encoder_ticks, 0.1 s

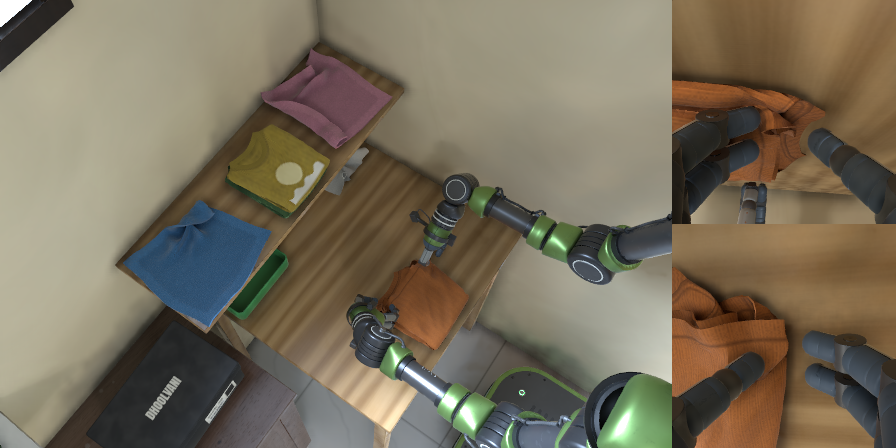R joints 1 14 71 48 -88 85, 551 -131 840, 0 14 -99, 0 -99 -14, 24, tips 0 -21 145, 12 20 147, -12 20 146. L joints -4 9 70 -138 39 -5, 579 54 830, 0 -61 -79, 100 0 0, 30, tips 0 24 146, 12 -23 147, -12 -23 147. Torso joints 729. Base. Camera 282 552 2493, 29 -34 -90, -81 -58 -4
2064,2213,2855,2593,1047,3020,24,0,-21,145,12,20,147,-12,20,146,2003,2153,2848,477,2494,1991,30,0,24,146,12,-23,147,-12,-23,147,729,0,0,2048

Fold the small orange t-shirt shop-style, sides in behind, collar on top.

2071,2215,2827,2593,1059,2996,24,0,-22,145,12,20,147,-12,20,146,2003,2153,2848,477,2494,1990,30,0,24,146,12,-23,147,-12,-23,147,729,0,0,2048
